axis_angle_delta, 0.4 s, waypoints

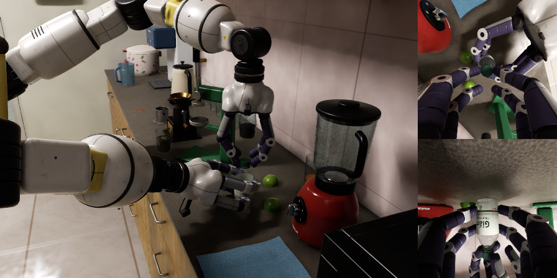R 841 283 60, 68 61 -41, -67 74 0, 49, tips 30 -37 234, 29 38 234, -29 36 233, -29 -36 233. L 840 314 156, 0 0 -100, -100 -4 0, 29, tips 29 25 235, 29 -29 235, -29 -25 235, -29 24 235. Camera 890 -661 627, -15 91 -40, 99 17 1

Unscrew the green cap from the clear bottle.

right position: 0.0 0.0 0.0; gripper: 3.5; thumb: 0.0 1.9 -0.6; index: 0.0 -2.7 -0.9; middle: 0.0 -2.5 -0.8; ring: 0.0 2.4 -0.8
left position: 0.0 0.0 0.0; rotation: -0.69 -0.01 0.72 0.2; gripper: 3.0; thumb: 0.0 0.1 -0.1; index: 0.0 0.0 0.0; middle: 0.0 0.8 0.0; ring: 0.0 -0.8 0.0
